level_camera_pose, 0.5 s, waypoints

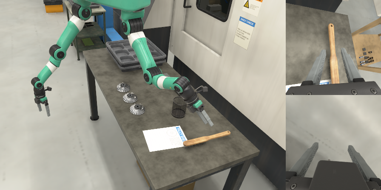R -644 1124 1333, 0 100 0, -82 0 57, 80. L 357 803 911, 61 76 -22, 28 -47 -83, 40. Base. Camera 1627, 2 58 81, 100 -4 0
R339781583500600500418500557080 L589701478561576478528453417040 B500500500

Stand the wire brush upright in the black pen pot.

R339783583500600500418500557080 L590704477
